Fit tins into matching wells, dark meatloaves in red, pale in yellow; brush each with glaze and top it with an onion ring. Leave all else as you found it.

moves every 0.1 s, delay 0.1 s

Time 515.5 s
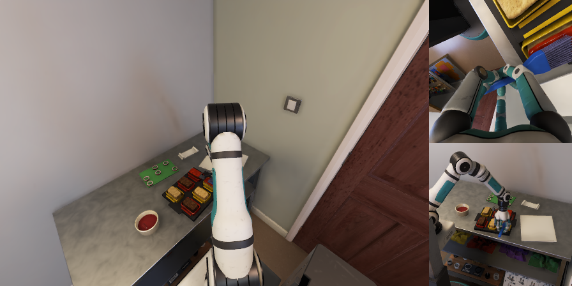C539 R513693391522596483561500579023t500492643i511493646m514521645r487521646l489493646e504554337

R523499482
R521499483
R516491486
R511483491
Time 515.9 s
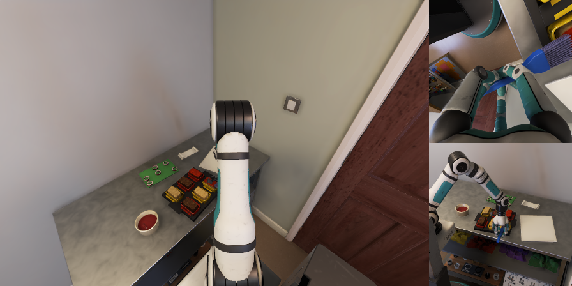C539 R521691384522596483561500579023t500492643i511493646m514521646r487521646l489493646e508551332

R507480494
R505484495
R503491496
R502496499
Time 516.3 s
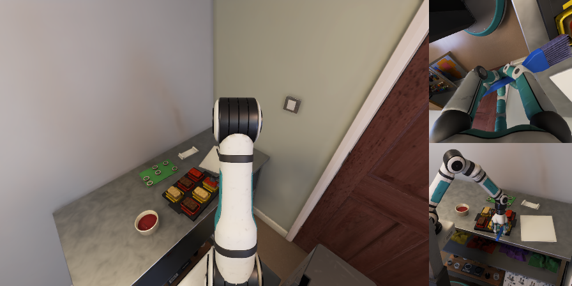C538 R524685383522596483561500579023t500492643i511493646m514521646r487521646l489493646e509547328

Rm489482490
hold
R498499498r511480487
R489498495500498499500
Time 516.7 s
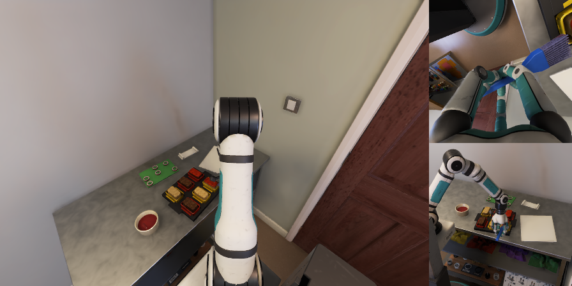C539 R524685383522596483561500579023t500492643i511493646m514521646r487521646l489493646e509547327

R478497491499497498500
R465496486499495497500r511480488l520512485
R455495481498493496500
R451495479498492495500
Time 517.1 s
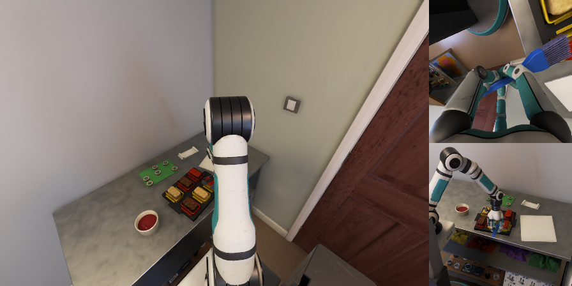C538 R510683377528594483555499583023t500492643i511493646m514521646r487521646l489493646e501545324

R450495479498492495500
R450495479498492496500
R450495479497492496500
R450495480497492495500
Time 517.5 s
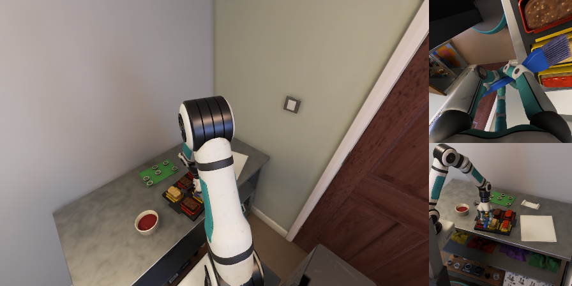C538 R488681368537591484544497590023t500492643i511493646m514521646r487521646l489493646e490545320

R450495480498492495500
R450495480498492496500
R451495479497492496500i481511486
R451495479497493496500
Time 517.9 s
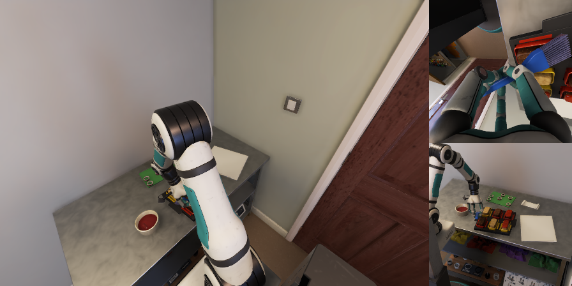C538 R466679360547587487532497595023t500492643i511493646m514521646r487521646l489493646e478547317

R450495480498493496500
R451495480498492496500l520511485
R452495480497492496500
R456498482497493496500
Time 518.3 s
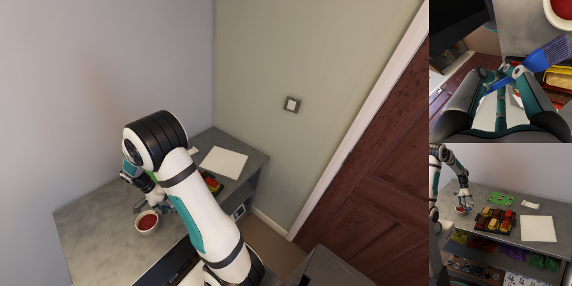C538 R444677351554583490520499598023t500492643i511493646m514521646r487521646l489493646e466551313

R462504485498494496500r510480488
R476515490499496498500
R490526495
R499529499
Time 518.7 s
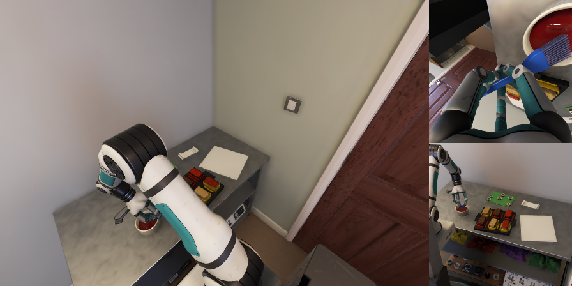C538 R433683346558581492514500599023t500492643i511493646m514521646r487521646l489493646e456559313

R501525500
R501515500
hold
hold
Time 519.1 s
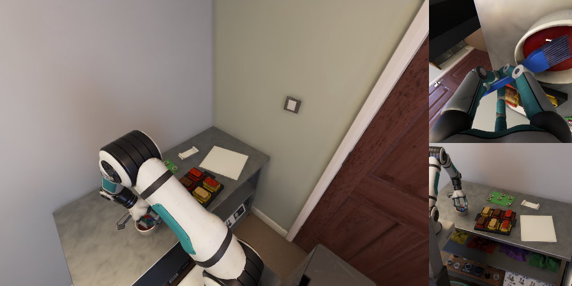C538 R432691346558581492514500599023t500492643i511493646m514521646r487521646l489493646e452563315

hold
R502499501i480510486m488482489r511481489
R502500501
R501501500
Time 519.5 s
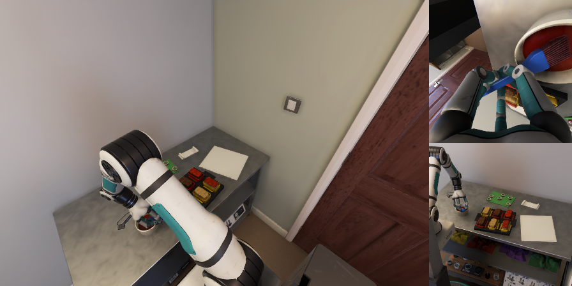C538 R432691346558581492514500599023t500492643i511493646m514521646r487521646l489493646e453563315

R501501500
hold
hold
hold
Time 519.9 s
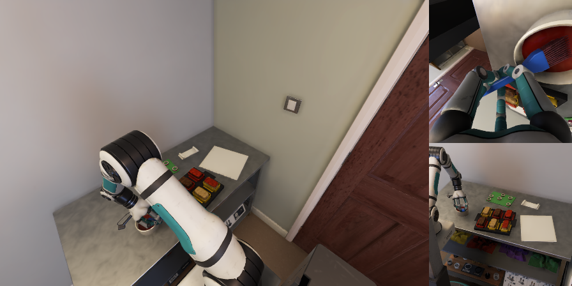C538 R432691346558581492514500599023t500492643i511493646m514521646r487521646l489493646e452563315

R501495500
R501490500
R502481500
R502474500
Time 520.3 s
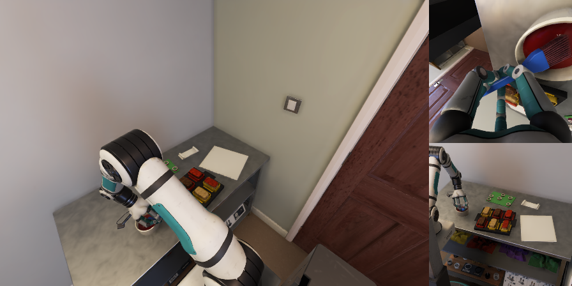C538 R432687346558581492514500599023t500492643i511493646m514521646r487521646l489493646e454561314

R504473506501502501500
R506478515501505503500
R510489527502509506500
R514501536503513508500
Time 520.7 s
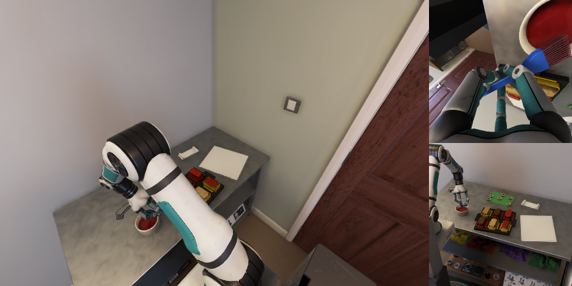C538 R434679353553584490522499598023t500492643i511493646m514521646r487521646l489493646e461556315

R516508542504516509500
R516509544504516510500
R517509544505516510500
R517508544505516510500
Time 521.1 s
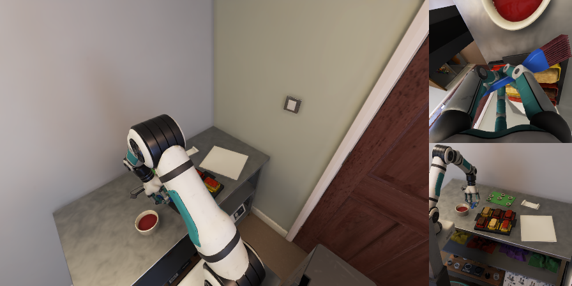C538 R440683371537591484545498589023t500492643i511493646m514521646r487521646l489493646e468557325

R515508539504515510500
R513509532504513509500
R510516521503508505500
R507522510502503502500
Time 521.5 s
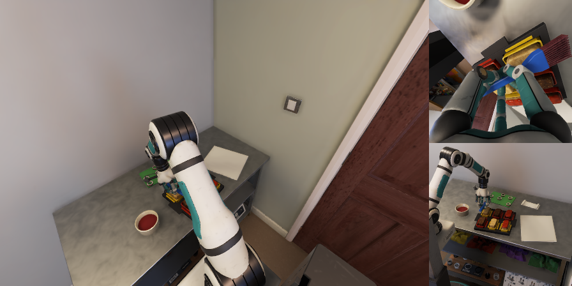C539 R445688385522596482561500579023t500492643i511493646m514521646r487521646l489493646e473561333

R512516496
R519505486
R524499481
R525499481
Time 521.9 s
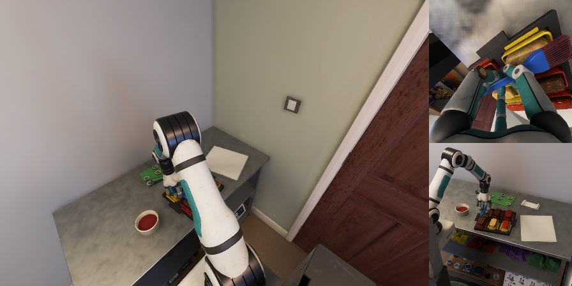C538 R452693381522596483562500579023t500492643i511493646m514521645r487521646l489493646e476558332

R524499481
R524499481
R524499482
R522500484
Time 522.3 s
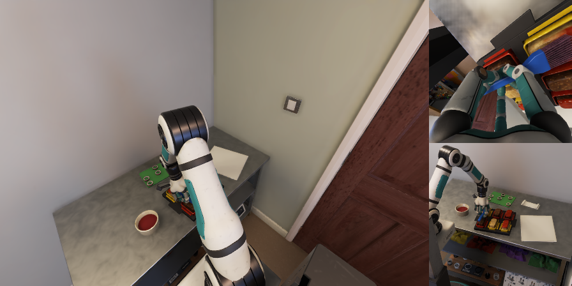C538 R462693374522596484561500579023t500492643i511493646m514521645r487521646l489493646e480553328

R506500496
R486500510
R475500518
R477499518r512481488
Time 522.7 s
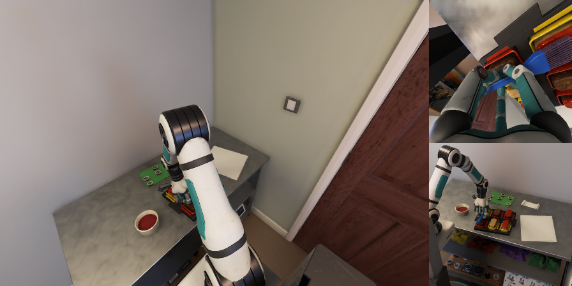C538 R459693376522596483562500579023t500492643i511493646m514521645r487521646l489493646e479555330

R494499505
R513499490
R524499482
R525499481
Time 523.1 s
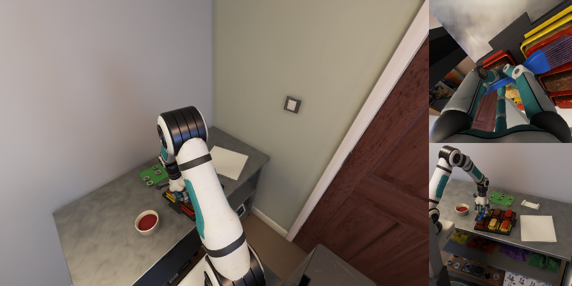C538 R461693374522596483561500579023t500492643i511493646m514521645r487521646l489493646e480553328

R524500482
R524500482
R524500481
R524500481
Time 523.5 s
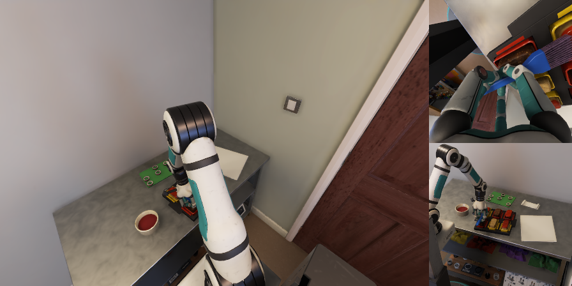C538 R472693366522596483561500579023t500492643i511493646m514521645r487521646l489493646e485549325

R524499482
R524499482
R524499482r511480488
R524499481
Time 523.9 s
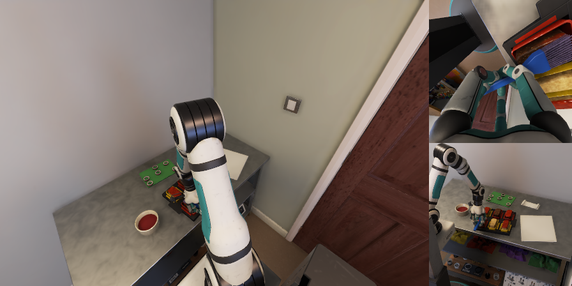C538 R482693359522596483561500579023t500492643i511493646m514521645r487521646l489493646e490545321

R524500481
R522500483
R506500496
R486499511m489483490
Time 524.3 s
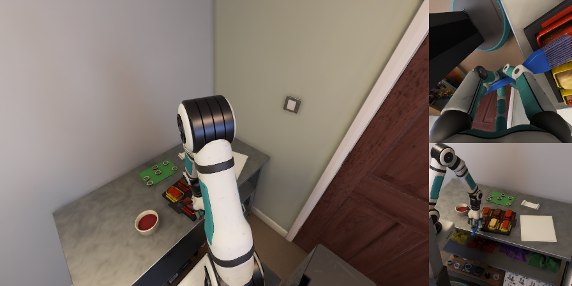C538 R488693353521596484561500579023t500492643i511493646m514521645r487521646l489493646e493543319

R476500519
R476500518
R493500506
R512500492
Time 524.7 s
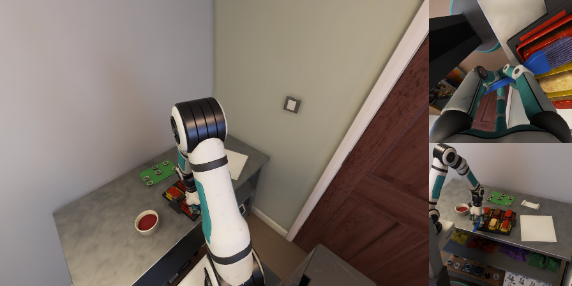C539 R481693359522596483561500579023t500492643i511493646m514521645r487521646l489493646e489545321

R523500483
R524499481
R523499482
R522498483
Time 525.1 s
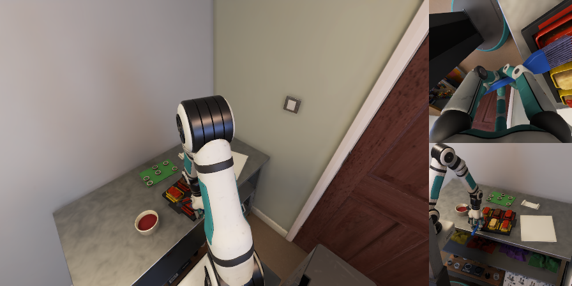C538 R490693352522596484561500579023t500492643i511493646m514521645r487521646l489493646e494542318

R517488486
R509476490
R493477493499497498500
R476485496498493495500
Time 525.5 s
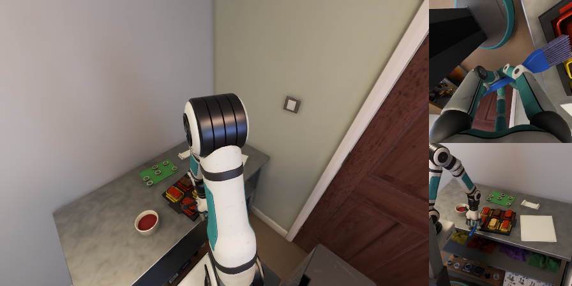C538 R493685347523596483560500580023t500492643i511493646m514521645r487521646l489493646e497538309

R459491499497490493500l520512485
R449493499496489493500
R445493499496488493500
R445492499496487493500
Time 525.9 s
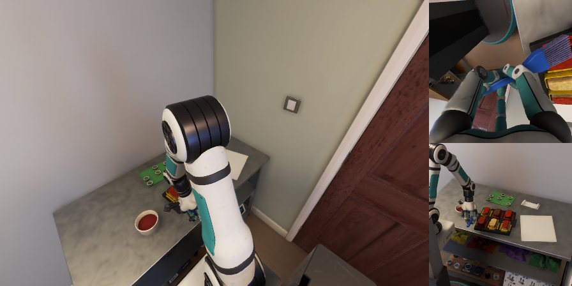C538 R473682347536592484546498589023t500492643i511493646m514521645r487521646l489493646e486541310

R446492499497488493500m490482490
R446493499497488493500
R446493499496488493500
R447493499496488493500
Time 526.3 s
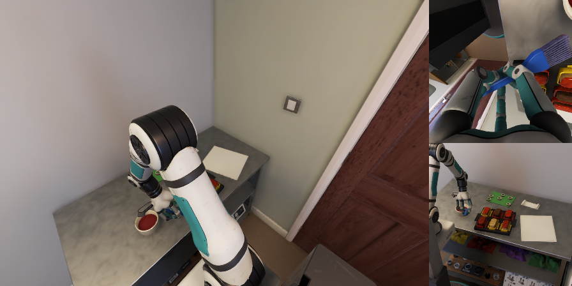C538 R449678347550586488528498596023t500492643i511493646m514521646r487521646l489493646e470548311

R454497498497489494500
R464503498498491495500
R479515500499494497500
R491527501
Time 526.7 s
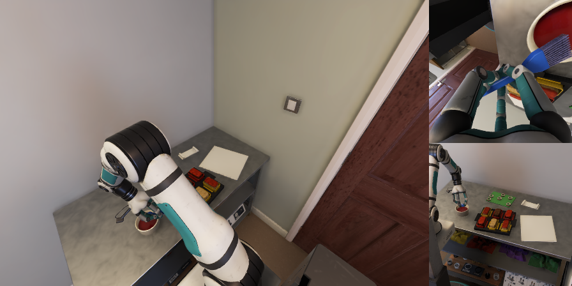C538 R433680346558581492514499599023t500492643i511493646m514521646r487521646l489493646e457557312

R498530501
R501526500i481511486
R502515500
R502505500
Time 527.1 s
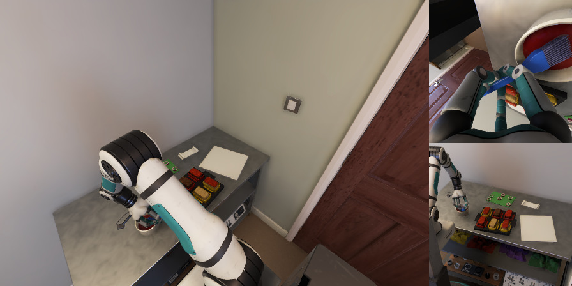C538 R432691346558581492514499599023t500492643i511493646m514521646r487521646l489493646e452563315

hold
Rm489483490
Ri480510486m488482489r511481488l520511485
R501500500
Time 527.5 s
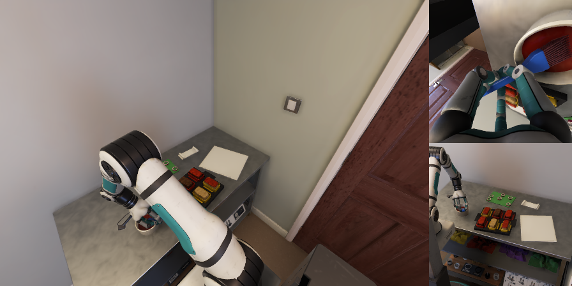C538 R432692346558581492514499599023t500492643i511493646m514521646r487521646l489493646e452563315

R501501500
hold
hold
hold
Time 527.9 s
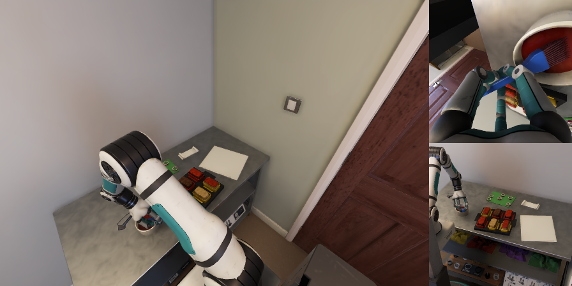C538 R432692346558581492514499599023t500492643i511493646m514521646r487521646l489493646e452563315

R502497500
R502493500
R501488500
R501482500
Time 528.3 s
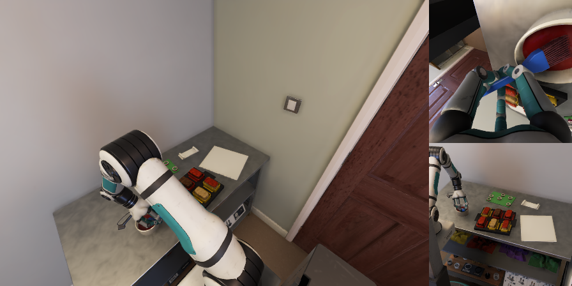C538 R432689346558581492514499599023t500492643i511493646m514521646r487521646l489493646e453562314

R502476502
R504471506
R508475514500502501500
R513488525501507504500
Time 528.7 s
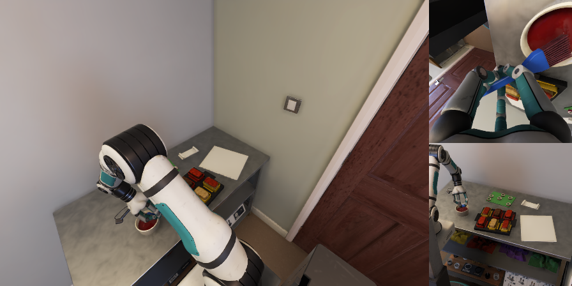C538 R434679349557582492515499599023t500492643i511493646m514521646r487521646l489493646e459556313

R518499535502511506500
R522505542503512507500
R523506546504512507500
R523506547504511508500
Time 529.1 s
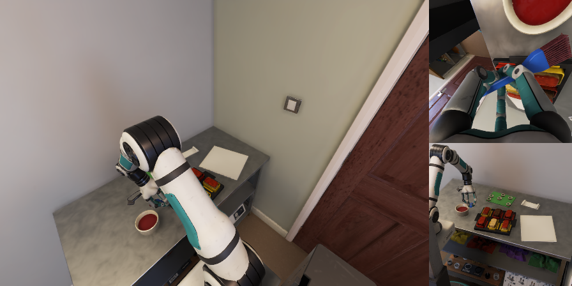C538 R442680367547587486532498595023t500492643i511493646m514521646r487521646l489493646e466557322

R523506547503511508500
R524506547503512507500
R524507547504512507500
R524506546504511508500
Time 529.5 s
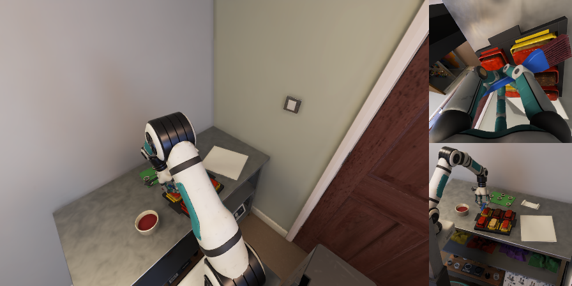C539 R451684387534593483549498587023t500492643i511493646m514521646r487521646l489493646e473560332

R522506542504511507500
R518506535503510506500
R513511524502507504500
R508518512
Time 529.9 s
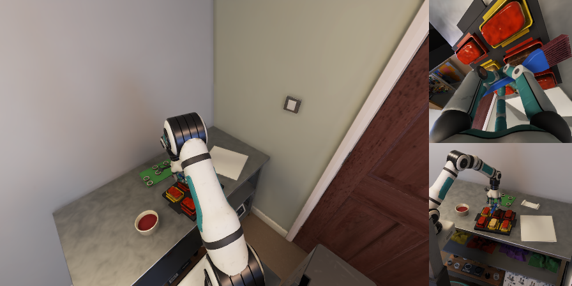C539 R458688403522596482561500579023t500492643i511493646m514521646r487521646l489493646e479565341

R509518501
R515509490
R522501483
R524499481
